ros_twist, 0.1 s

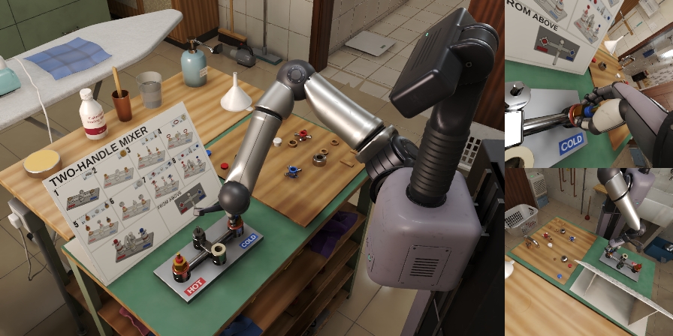R 431 -203 72, 0 0 -100, 5 -100 0, 22, tips 12 22 104, 21 54 105, 5 58 106, -9 36 47. Base. Camera 302 625 1000, 7 -74 -67, -100 -9 -1

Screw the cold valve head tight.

twist: {linear: {x: 0.000, y: 0.000, z: 0.000}, angular: {x: 0.00, y: 0.00, z: 0.00}}
gripper: {position: 0.027}
thumb: {thumb_x: -0.003, thumb_y: -0.014, thumb_z: 0.002}
index: {index_x: 0.001, index_y: 0.015, index_z: 0.001}
middle: {middle_x: 0.000, middle_y: 0.017, middle_z: 0.004}
ring: {ring_x: 0.000, ring_y: 0.000, ring_z: 0.000}
cmd_vel: {linear: {x: 0.000, y: 0.000}, angular: {z: 0.00}}
